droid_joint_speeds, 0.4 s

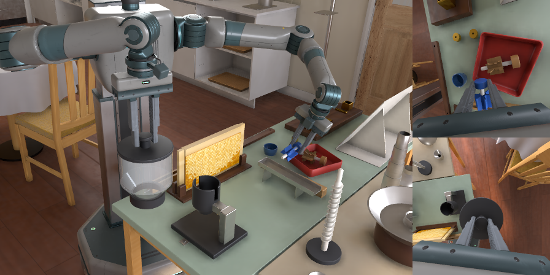R joints 105 28 -87 76 -80 103 -131, 693 -188 374, 0 0 -100, 0 -100 0, 35. L joints 82 71 -100 94 100 -87 133, 468 503 73, -32 -12 -94, 88 34 -34, 34. Torso joints 697. Base. Camera 1532 -477 849, -77 42 -47, 46 89 3

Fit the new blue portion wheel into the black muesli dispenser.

[0.00, 0.00, 0.00, 0.00, 0.00, 0.00, 0.00, 0.81, 0.22, -0.01, 0.10, 0.13, 0.04, -0.29, -0.17, 0.81, -0.001, 0.000, 0.000, 0.000]
